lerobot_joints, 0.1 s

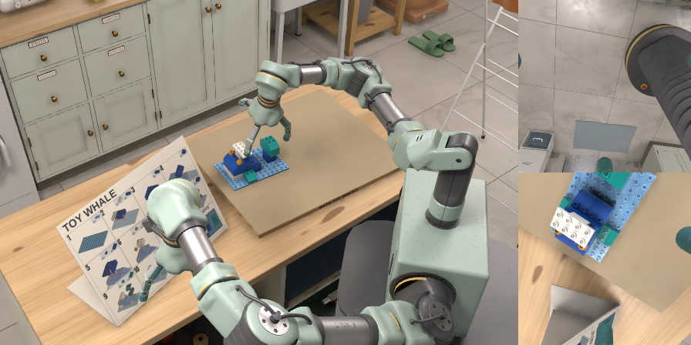R joints 97 61 -79 105 -147 134 37, 494 -398 1091, 17 -18 -97, -68 69 -25, 142, tips 0 -111 127, 63 36 147, -62 36 146. L joints 123 36 -102 86 -108 124 -84, 508 220 1199, 0 0 -100, 0 -100 0, 142, tips 0 82 147, 71 -41 147, -71 -41 147. Torso joints 388. Base. Camera 191 957 2253, 16 -71 -68, -97 -23 1
{"right_j1.pos": 97.2, "right_j2.pos": 61.3, "right_j3.pos": -78.9, "right_j4.pos": 105.2, "right_j5.pos": -146.7, "right_j6.pos": 133.8, "right_j7.pos": 37.2, "right_grip.pos": 100, "right_thumb_x.pos": 0.0, "right_thumb_y.pos": -111.3, "right_thumb_z.pos": 126.6, "right_index_x.pos": 62.7, "right_index_y.pos": 36.1, "right_index_z.pos": 146.6, "right_middle_x.pos": -62.4, "right_middle_y.pos": 35.9, "right_middle_z.pos": 146.4, "left_j1.pos": 123.1, "left_j2.pos": 36.3, "left_j3.pos": -101.9, "left_j4.pos": 86.2, "left_j5.pos": -107.6, "left_j6.pos": 124.1, "left_j7.pos": -83.9, "left_grip.pos": 100, "left_thumb_x.pos": 0.0, "left_thumb_y.pos": 82.0, "left_thumb_z.pos": 146.6, "left_index_x.pos": 71.1, "left_index_y.pos": -41.1, "left_index_z.pos": 146.5, "left_middle_x.pos": -71.1, "left_middle_y.pos": -41.0, "left_middle_z.pos": 146.5, "t1.pos": 387.6, "forward.pos": 0.0, "left.pos": 0.0, "turn_left.pos": 0.0}

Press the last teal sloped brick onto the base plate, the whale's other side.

{"done": true}
